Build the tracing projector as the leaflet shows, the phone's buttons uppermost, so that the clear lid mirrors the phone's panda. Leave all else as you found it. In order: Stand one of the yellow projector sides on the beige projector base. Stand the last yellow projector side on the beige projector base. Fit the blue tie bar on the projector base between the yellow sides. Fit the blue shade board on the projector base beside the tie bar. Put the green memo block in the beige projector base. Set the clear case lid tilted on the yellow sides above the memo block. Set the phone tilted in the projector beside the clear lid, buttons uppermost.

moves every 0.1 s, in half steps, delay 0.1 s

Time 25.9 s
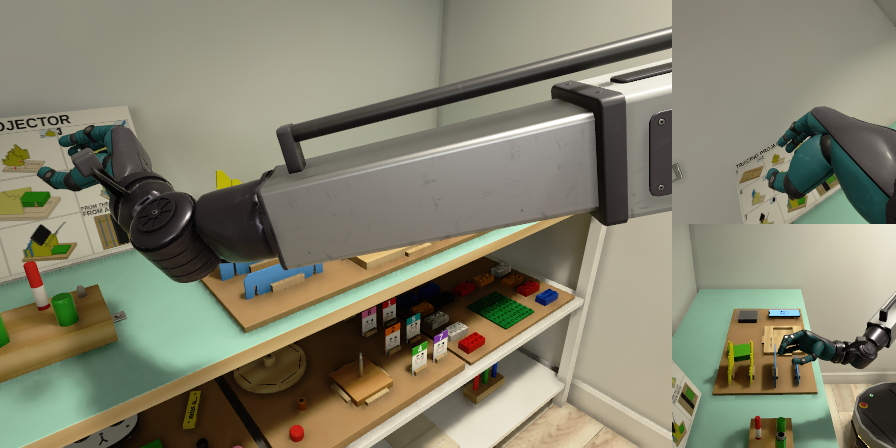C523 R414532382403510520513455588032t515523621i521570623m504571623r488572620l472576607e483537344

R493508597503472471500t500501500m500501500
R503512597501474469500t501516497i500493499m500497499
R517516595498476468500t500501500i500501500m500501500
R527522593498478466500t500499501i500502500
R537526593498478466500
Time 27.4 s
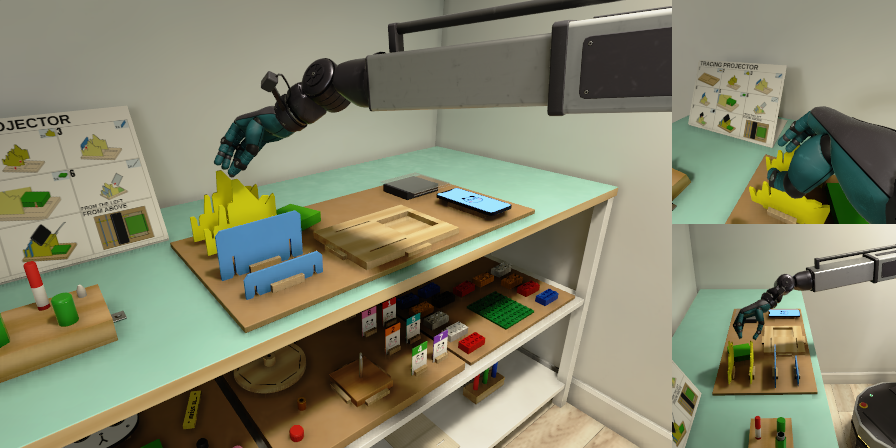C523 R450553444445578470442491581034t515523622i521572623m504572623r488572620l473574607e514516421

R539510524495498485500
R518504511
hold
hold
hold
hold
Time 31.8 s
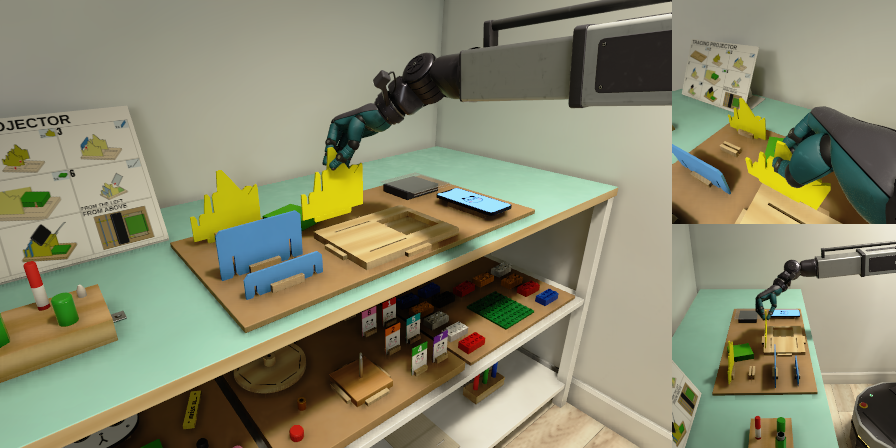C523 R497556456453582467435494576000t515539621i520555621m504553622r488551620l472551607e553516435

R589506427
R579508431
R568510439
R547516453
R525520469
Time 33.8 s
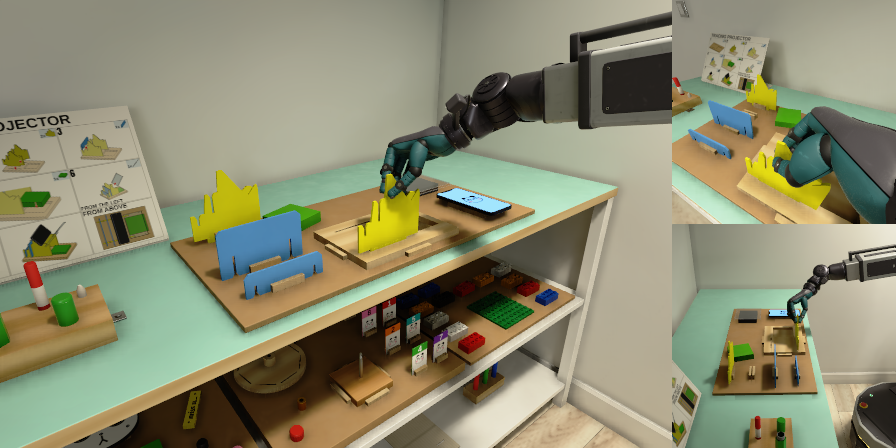C523 R520564435454582466434494575000t515540622i521555621m505553622r488551620l472551607e577521414

R500506502
R500502500
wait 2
Rt500508497i500495499m500498499
Rt500503499i500498500m500499500
Rt500499500i500501500m500501500r500501500
Rl500501500
Rt500499500m500501500r500502500l500502500
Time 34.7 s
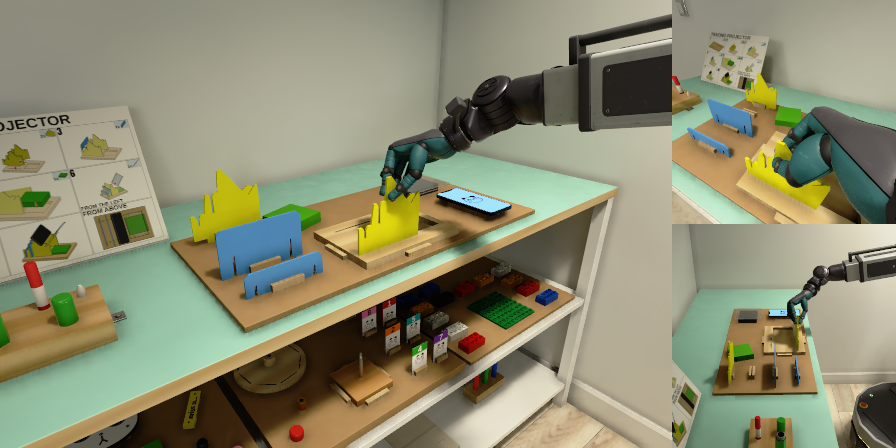C523 R520565435454582466434494575002t515538622i521556621m505554622r488552620l472551607e577522414

Ri500501500m500501500
Rt500497500i500503501m500503500r500503500l500504501
Rt500493500i500508501m500508500r500507500l500508501
Rt500490500i500511501m500511500r500512500l499514501
Rt500489500i500512501m500513501r500514500l500517500
Ri500507500r500509499l499512500
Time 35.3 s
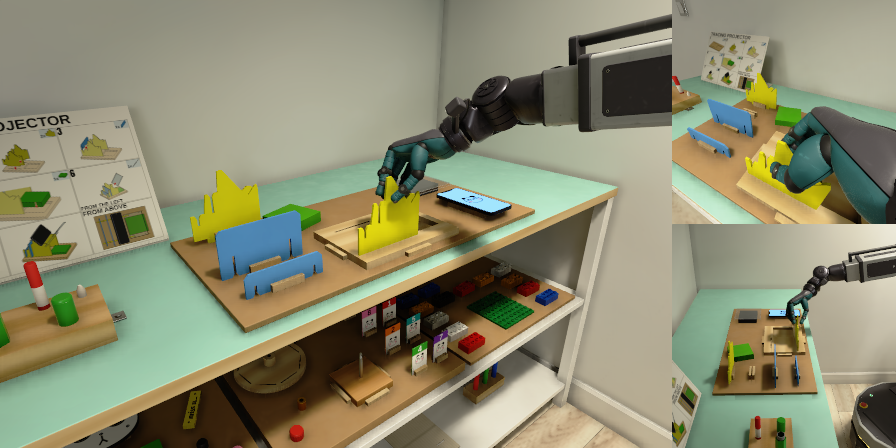C523 R520565435454582466434494575019t515530622i521565623m505564622r488562620l472563608e576522414

Rr500507499l501507500
Ri500501500
Ri500501500
hold
hold
R500494502
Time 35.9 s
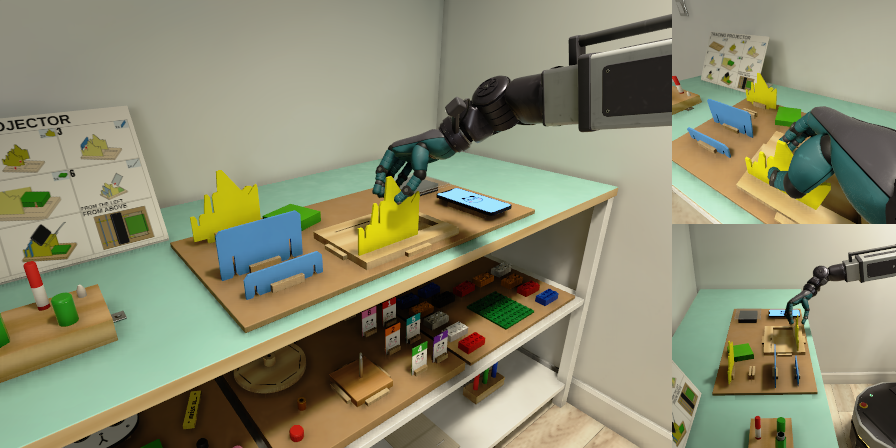C523 R520565435454582466434494575032t515524622i521571623m505571623r488571619l473573608e577522414

R503476504
R507456505
R507436507
R498428511
R461446521498500500500
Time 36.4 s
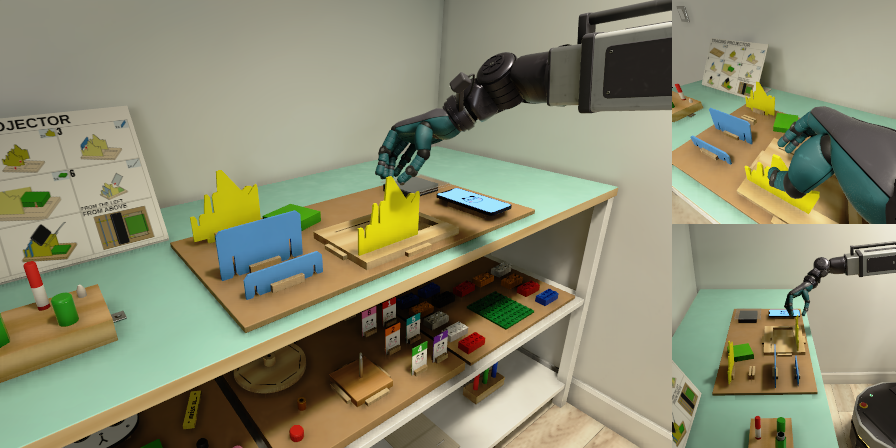C523 R521554437454582466434494575032t515524622i521571623m505571623r488571619l473573608e578515414

R420472530498502502500
R397492536498504502500
R391500538498504500500
R391504538498504500500
R393504537498504502500
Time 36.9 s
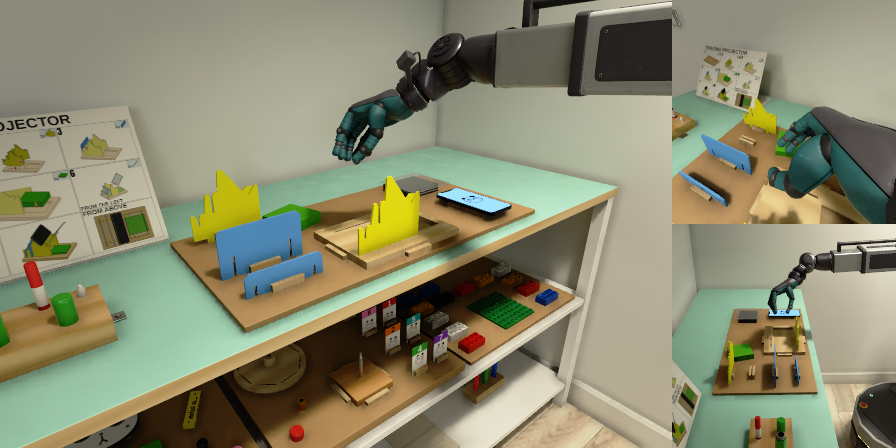C523 R499549445453581465436496576032t515524622i521571623m505571623r488571619l473573608e561509423

R393504537498504502500
R391506538498504500500
R393506537498506500500
R393504537498506502500
R394506535498504502500
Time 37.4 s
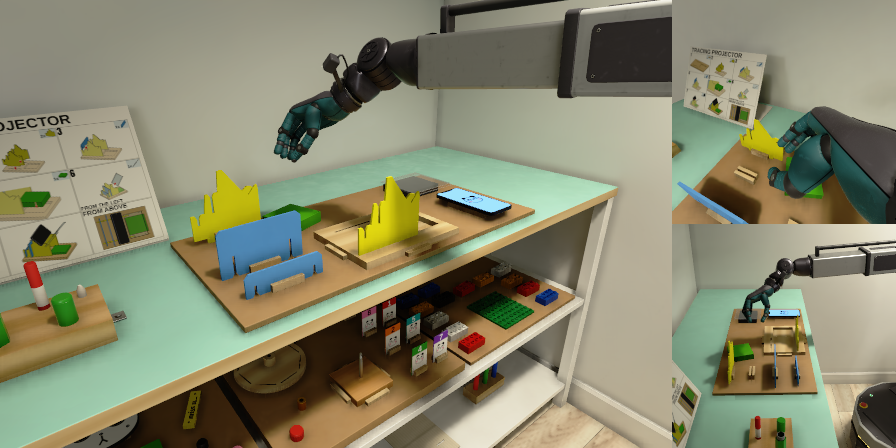C523 R474550453453581465438497578032t515524622i521571623m505571623r488571619l473573608e534510433

R400512532498504502500
R413524524
R427532515
R446532507
R464526504
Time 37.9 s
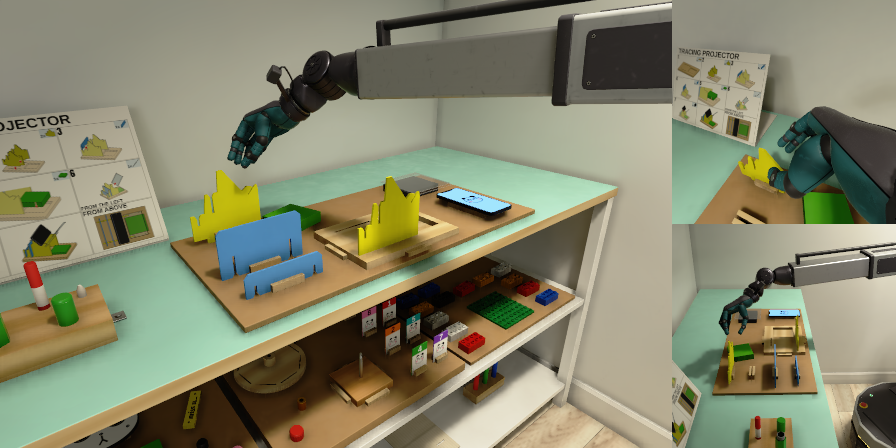C523 R448555460451580465440498580032t515524622i521571623m505571623r488571619l473573608e512514441

R482514501
hold
hold
hold
R495512497t500502500i500498500m499498500r500499500
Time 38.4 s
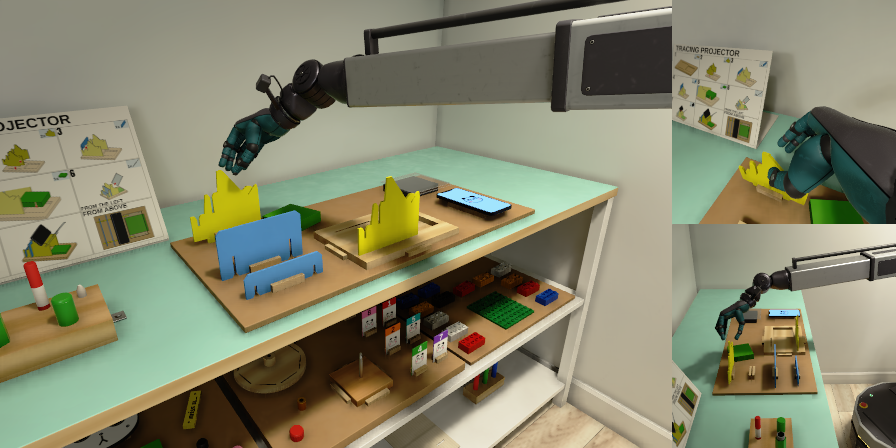C523 R445558460451580465440498580032t515524622i521571623m505571623r488571619l473573608e507517441

R488524492t500505500i500495500m499494500r500496500l500497500
R484532489i500495500r500492500l500493500
R481532487t500505500i500494500m500494500r500496500l500491500
R484528489t500504500i500494500m500496500r500496500l500497500
R488522492t500504500r500497500l500497500
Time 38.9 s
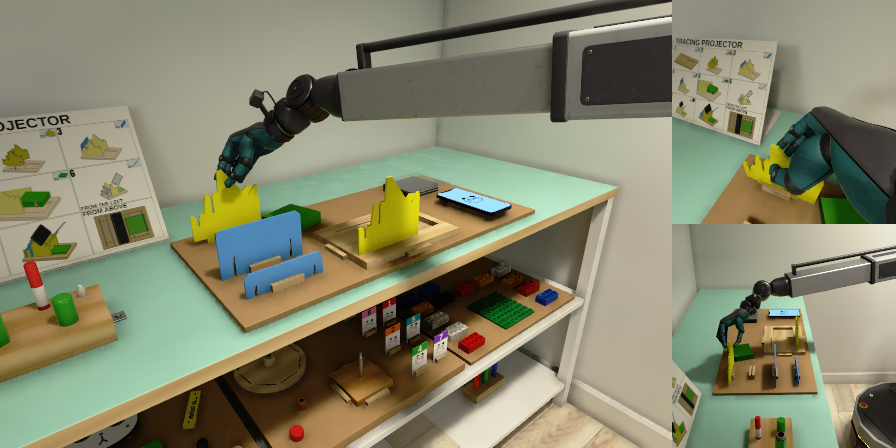C523 R442564458451580465440498580020t515529622i521565623m504564623r488565619l473566608e504522439

Rt499500500i500499500
Rt500505498i500497499m500498499
Rt500501500i500499500m500499500
R500500500t500502500i500499500
Rt500498501i500503501m500499500l500498500
Rt500502501i500499500m500496500r500496500l500494500
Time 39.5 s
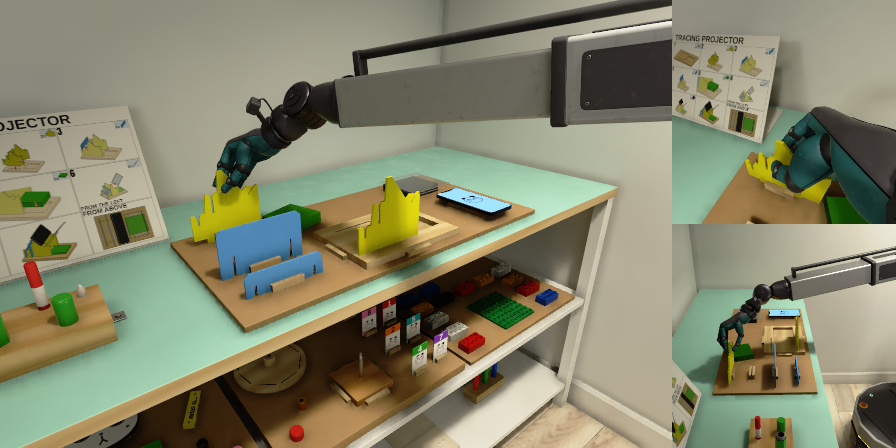C523 R441566457451580465440498580012t515534621i521560622m504561623r488562619l473564608e503525438

Rt500504500i500496499m500495500l500494500
Rt500505500m500495500r500496500l500494499
Rt500505500i500496499m500495500r500496500l500494499
Rt500504500i500501500m500495500r500496500
Rt500504500r500496500l500499500
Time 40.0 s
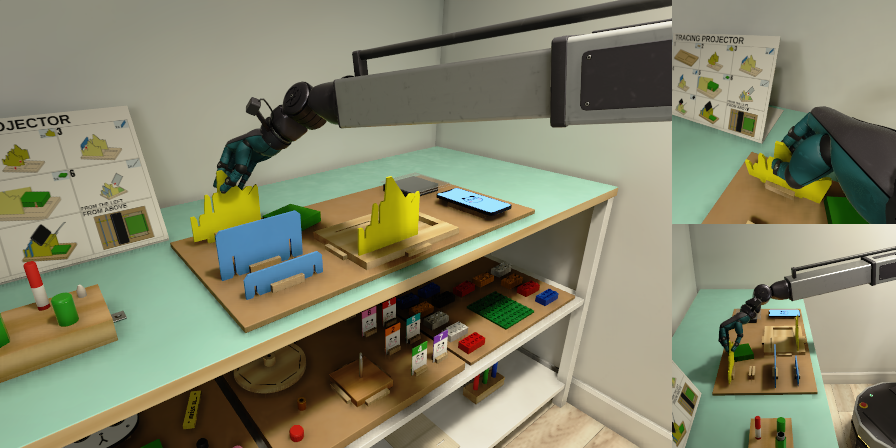C523 R441566457451580465440498580004t515537622i521557622m504555623r488558619l472556607e503525438

Rt500500499m500500499r500496500
Ri500502500l500499500
Rl500499500
Rt500505499i500504501m501497500r500499500l500501500
Rt501510497i500501500m501496499
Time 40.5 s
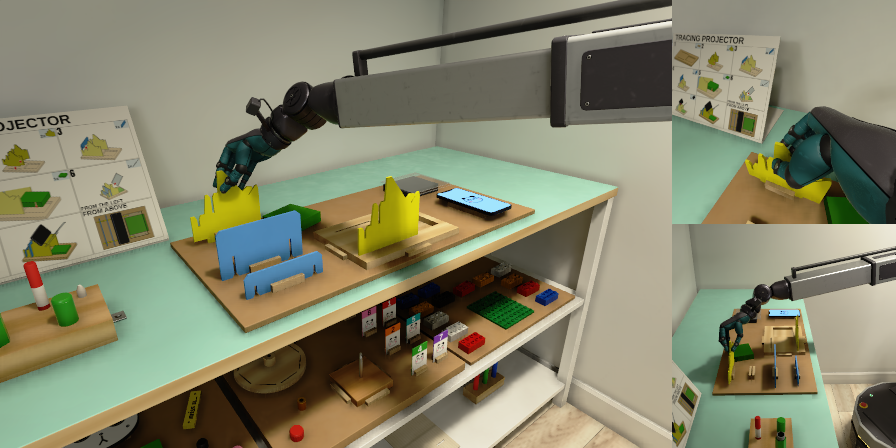C523 R441566457451580465440498580005t515537622i521559622m503555623r487553619l472554607e503525438

Rt501514496i500498500m501495499
hold
Rt501511496m500494497r501498499
Ri500498499m500492496r501495498l500499500
hold
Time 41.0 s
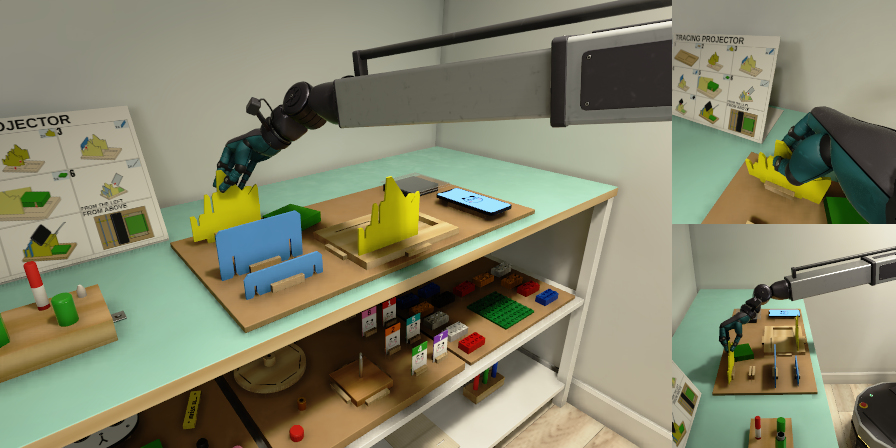C523 R441566457451580465440497580001t515541622i521559622m504555624r487554620l472555607e503525438

Ri500499500r500496498
hold
R500496502
R500480502
R502462502
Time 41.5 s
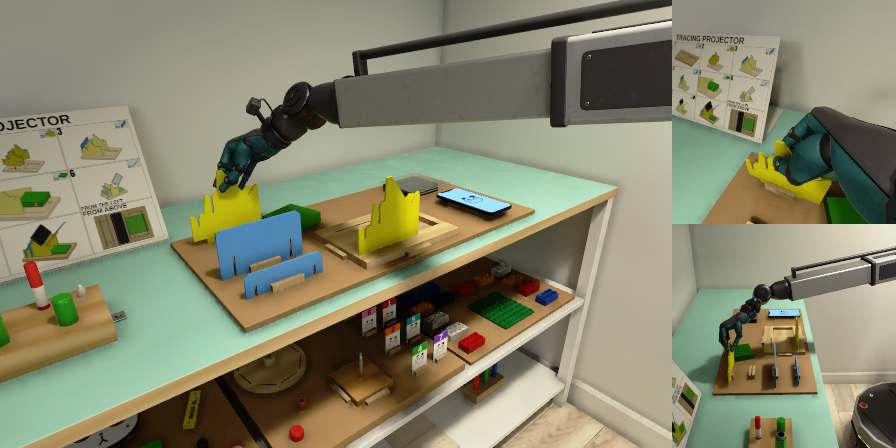C523 R441566457451580465440497580000t515541622i521558622m504555624r487554619l472554607e503525438

R512448500
R528446499
R559464502500500500500t500511496i500496499m501492497r500501500l500499500
R588488505502498500500
R602498504500496500500
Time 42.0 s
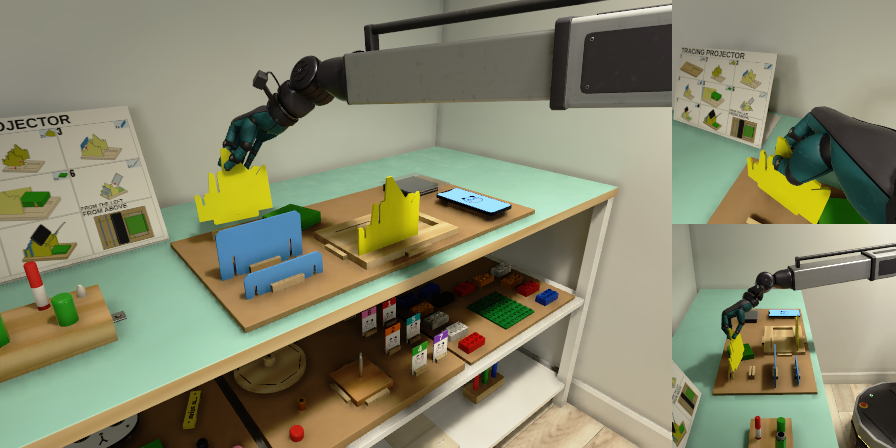C523 R447555457451580466440497580000t516542621i521559622m504553623r488551618l472554607e509515438

R606500502500496500500
R606500502500496500500
R604500504502496500500
R605500506502496500500
R604502504500496500500
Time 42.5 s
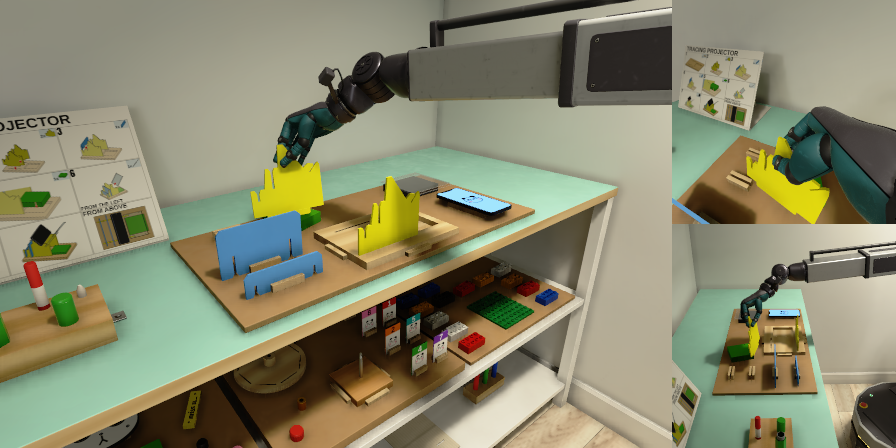C523 R471555458451580465438496578000t516542622i521559622m504553624r487553619l472554607e535515437

R602502502500496500500
R598504501500496500500
R578514503
R557524502500498500500
R535528500
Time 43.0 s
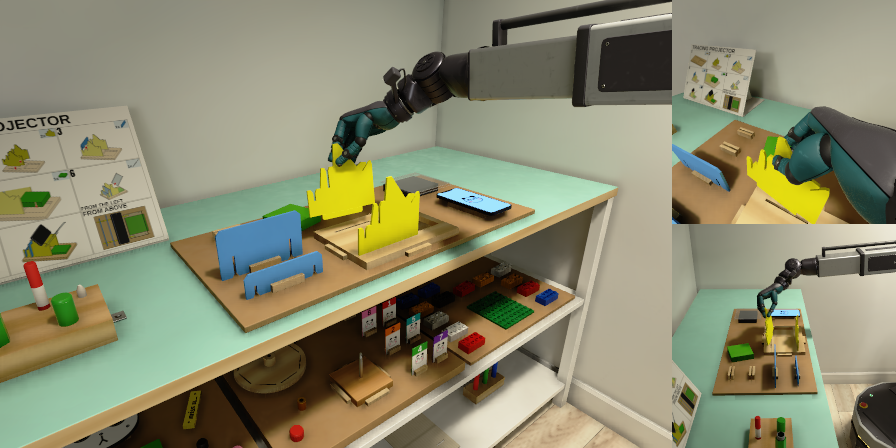C523 R499556458451580465436494576000t516542622i521559622m504553624r487553619l472554607e558516437

R520526498
R508518499
hold
R500500502t498510496m500492496
hold
